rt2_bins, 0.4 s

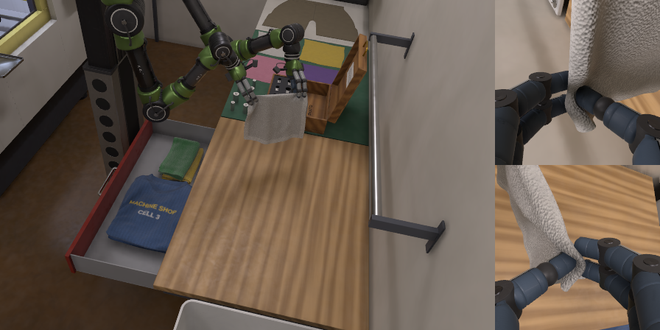R 507 -128 1171, 63 -32 -70, 6 -88 46, 0, tips 0 -10 141, 12 6 144, -12 7 145. L 675 -39 1170, 42 -77 -48, -22 43 -88, 0, tips 0 7 141, 12 -11 145, -12 -10 145. Base. Camera 676 -1403 2128, -9 70 -71, 97 21 9

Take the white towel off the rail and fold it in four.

0 111 132 105 165 159 108 255 128 128 128 128 128 128 128 128 128 120 110 105 139 133 98 255 128 128 128 128 128 128 128 128 128 128 128 128
